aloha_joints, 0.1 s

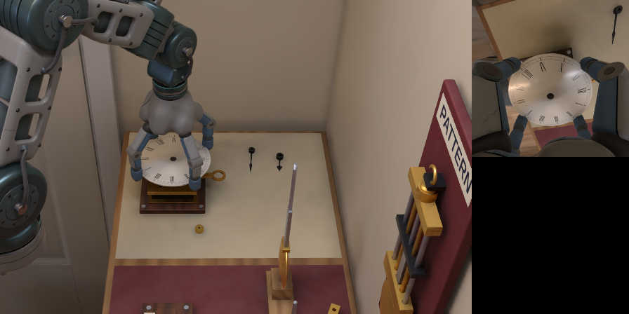R joints 6 -70 21 113 0 46 106, 385 301 830, 0 0 -100, 73 -68 0, 131, tips 0 -75 158, 75 0 158, 0 76 158, -75 0 158. Torso joints 523. Camera 685 -618 1768, -14 70 -70, 97 22 3
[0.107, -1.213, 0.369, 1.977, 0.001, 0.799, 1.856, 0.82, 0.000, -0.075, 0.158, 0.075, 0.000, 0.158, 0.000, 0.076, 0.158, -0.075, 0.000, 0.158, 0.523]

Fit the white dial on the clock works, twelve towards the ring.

[0.165, -1.277, 0.402, 1.952, -0.004, 0.784, 1.857, 0.73, 0.000, -0.060, 0.159, 0.050, 0.000, 0.159, 0.000, 0.051, 0.159, -0.050, 0.000, 0.159, 0.524]
